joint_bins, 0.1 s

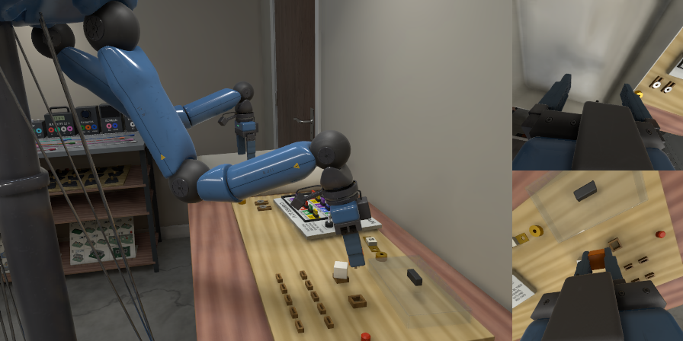R joints 62 20 92 3 -99 -12, 330 -672 94, 15 -18 -97, -77 -64 0, 27. L joints -20 39 69 0 -108 0, 615 20 134, 0 0 -100, -34 -94 0, 94. Torso joints 738. Base. Camera -293 -1116 497, 62 74 -28, 76 -65 -4

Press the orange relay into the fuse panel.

119 126 132 126 126 133 1 128 128 128 128 128 128 255 128 128 128 128
